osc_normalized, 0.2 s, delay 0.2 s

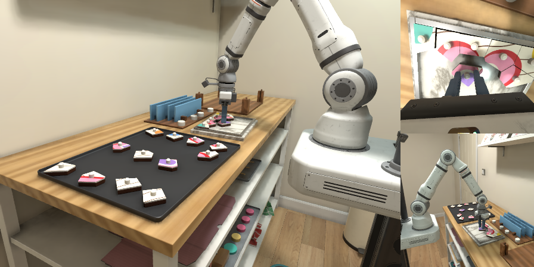R 487 -144 921, 0 0 -100, 34 -94 0, 26. Base. Camera 107 847 1200, 42 -85 -31, -89 -45 4

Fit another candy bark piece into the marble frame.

[0.000, 0.000, 0.000, 0.000, 0.000, 0.000, 1.00, 0.000, 0.000, 0.000]
